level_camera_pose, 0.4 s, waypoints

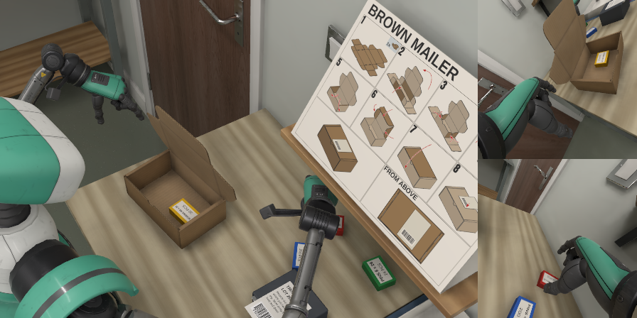R 155 1170 915, 4 94 32, 14 -33 93, 51, tips 15 2 125, 15 91 126, 7 44 74, -10 40 66, -22 39 59. L -298 1146 1167, 17 98 -1, -98 17 6, 62, tips 15 5 125, 15 -99 125, 6 -44 74, -10 -40 67, -21 -40 60. Base. Camera 2083, 0 74 67, 100 1 0
R539792479504594532514467593051t500500500i500500500m500500500r500500500l500500500 L425787542517598499402517506062t500500500i500500500m500500500r500500500l500500500 B500500500

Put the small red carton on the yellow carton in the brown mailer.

R552792483505593537511463592046t500503500i501498499l500501500 L426787542517598499402517506062r500499499l500500501
